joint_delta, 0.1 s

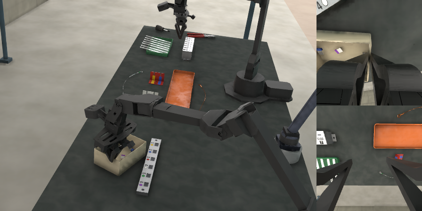R joints -25 1 95 0 84 -24, 387 -627 1007, -1 0 -100, 2 100 0, 66. L joints 28 45 55 0 71 -2, 573 192 872, 15 -9 -99, 51 86 0, 2. Camera 450 1139 1579, 0 -88 -48, -99 -5 9

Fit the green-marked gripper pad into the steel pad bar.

L500491517498492513498
